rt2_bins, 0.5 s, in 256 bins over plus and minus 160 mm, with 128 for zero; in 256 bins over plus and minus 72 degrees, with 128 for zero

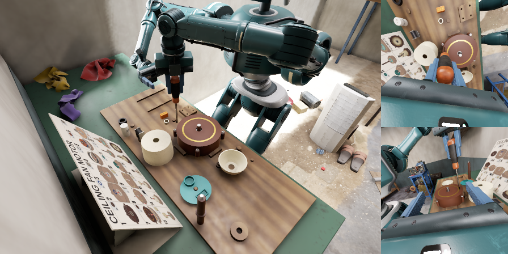R 383 -174 1009, 3 100 1, 100 -3 0, 100. L 442 -15 1078, 1 -1 -100, -84 55 -2, 29. Base. Camera 784 460 1485, -46 -54 -71, -75 66 -1

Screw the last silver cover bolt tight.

0 128 128 128 128 128 128 24 84 172 136 129 130 222 255 128 128 128
